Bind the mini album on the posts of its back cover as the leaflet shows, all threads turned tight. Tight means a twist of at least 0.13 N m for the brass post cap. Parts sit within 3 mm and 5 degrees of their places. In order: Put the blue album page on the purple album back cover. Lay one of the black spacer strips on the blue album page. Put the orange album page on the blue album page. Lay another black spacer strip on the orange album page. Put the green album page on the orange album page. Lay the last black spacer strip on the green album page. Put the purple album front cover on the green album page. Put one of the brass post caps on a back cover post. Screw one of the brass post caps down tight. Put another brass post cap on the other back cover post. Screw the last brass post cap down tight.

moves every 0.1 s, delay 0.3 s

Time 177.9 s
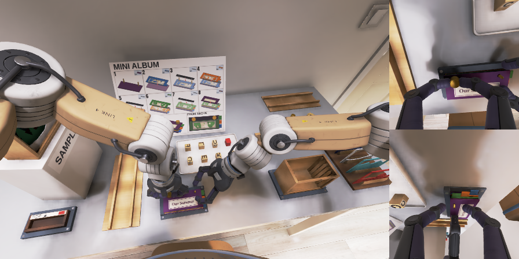C550 R506643304443581490516499401032t500476646i500524647e596564302 L483646300499600500600501500011t500515630i500487630e443540301

R500504498 L500499500500557500500
L500499499500542499500
L500499499500521500500
hold
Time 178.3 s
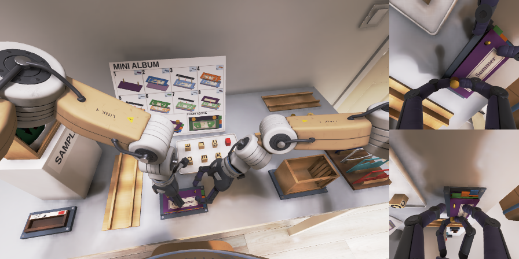C550 R506642304443581490516499401032t500476646i500524647e595563302 L483646300499600500567501426011t500515629i500488630e443540301

hold
hold
Lt500496498i500508497
Lt500499499i500502499
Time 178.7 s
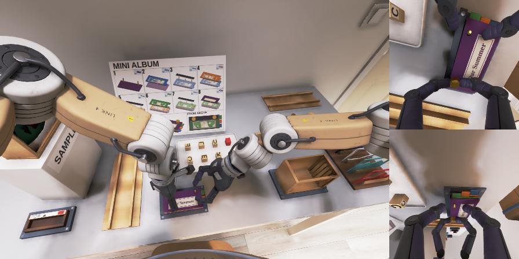C550 R506642304443581490516499401032t500476646i500524647e596563302 L483646300499600500544501410011t500515630i500488630e444538301

Lt500502500i500499500
Lt500503500i500497500
Lt500505501i500496500
L499499499t500504500
Lt500501500i500497500
Li500497500
hold
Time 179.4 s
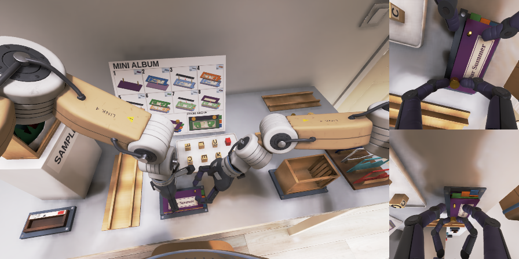C550 R506642304443581490516499401032t500476646i500524647e596563302 L483646300500600500544501410019t500520630i500484630e444538301

Ri500505502
L499499499500493499500
L499499499500473499500
L499499499500454500500
L499499499500444500500
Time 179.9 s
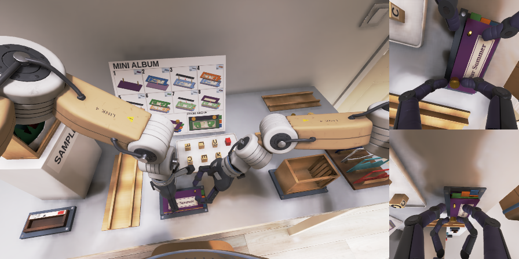C550 R506642304443581490516499401032t500476646i500524647e596563302 L483646300500600500545501411023t500520630i500481630e444538301

L499499498500442500500
L499499498500443500500
L500499499500444500500
L499499499501443500500
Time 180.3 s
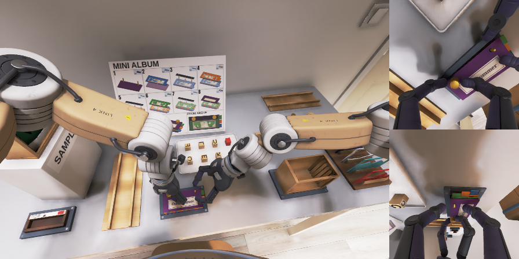C550 R506642304443581490516499401032t500476646i500524647e596563302 L483646300500600500590500456023t500520630i500481630e441542301

L499499499501443500500
L499499498500443500500
L499499499500442500500
L499499499500442500500e500503499
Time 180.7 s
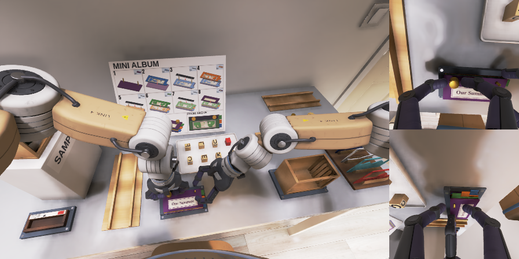C550 R506642304443581490516499401032t500476646i500524647e596563302 L483646300500600500594500535023t500520630i500481630e437548301

L500499498500443500500
L500499499500443500500e502497500
L499500498500442500500
R500505498 L499498499500443500500e502496501
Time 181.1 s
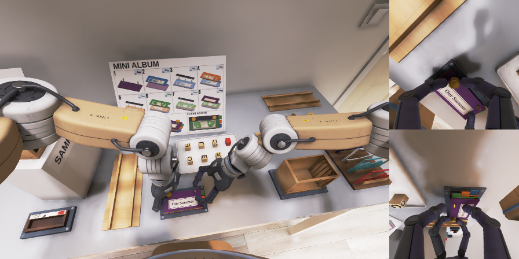C550 R506642304443581490516499401032t500476646i500524647e596564301 L483646300500600500538500592023t500520630i500481630e436553300

L499499499500442500500
Ri500505502 L500498499500444500500e500499500
L499499498500443500500e500500500
L499499499500443500500e501496501
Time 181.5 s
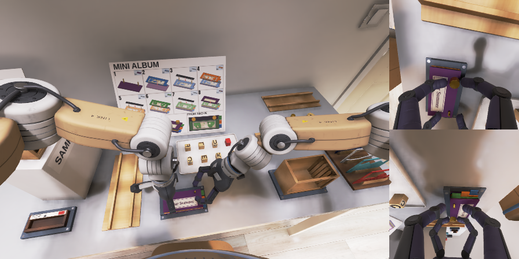C550 R506642304443581490516499401032t500476646i500524646e596563301 L483646300500600500458500591023t500520630i500481630e436552300

L499499499500443500500
L500498499500442500500e500499500
L499499499500443500500e500499500
L500499499501442500500e501497500
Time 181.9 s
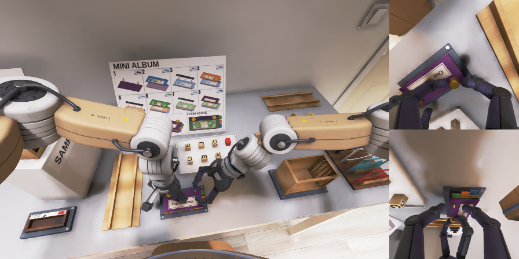C550 R506642304443581490516499401032t500476646i500524646e596563302 L483646300500600500405500532023t500520630i500481630e436552300

L499499498500442500500e499501500
L499498498500442499500e499500500
L499499499500449499500
Ri500506503 L499499499500469500500
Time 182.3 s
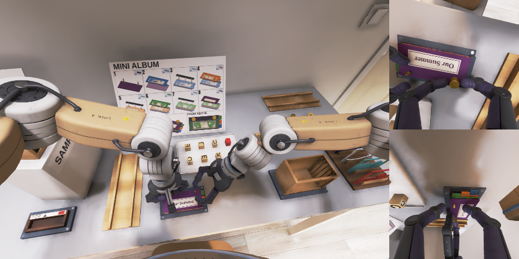C550 R506643304443581490516499401032t500476646i500524646e596564301 L483646300500600500412500453023t500520630i500481630e437552300

hold
hold
hold
hold
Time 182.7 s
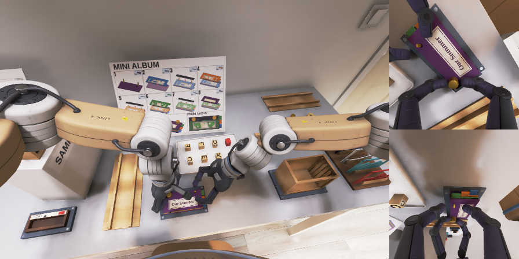C550 R506643304443581490516499401032t500476646i500524646e596564301 L483646300500600500453500412023t500520630i500481630e436553300

L499498500t500497500i500502500
Lt500494500i500505500
Lt500495500
Lt500496500i500505500
Lt500502500i500501500
Lt500499498i500505497
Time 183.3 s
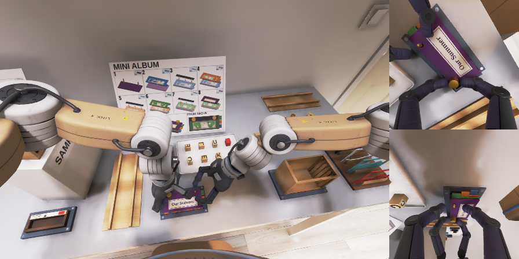C550 R506643304443581490516499401032t500476646i500524646e595564301 L483646300500600500452500412019t500517630i500482630e436553300

Lt500496497i500509495
Lt500494496i500510494
Li500509495
L499498498501516500500t500494497i500510495e502494501
L499498498500539500500
L499498499500554500500
L499499499500556500500e505486502
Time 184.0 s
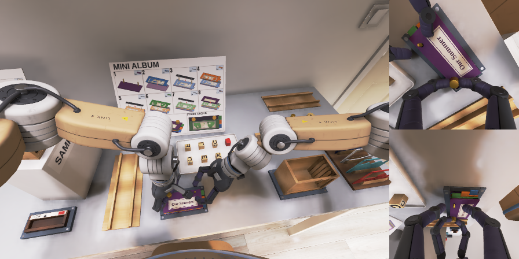C550 R506643304443581490516499401032t500476646i500524647e595564301 L483646300500600500452500412013t500515629i500486630e436553300

L499499499500557500500
L499498499500556500500
L499498499500556500500
Ri500506502 L499498499500557500500e509486501
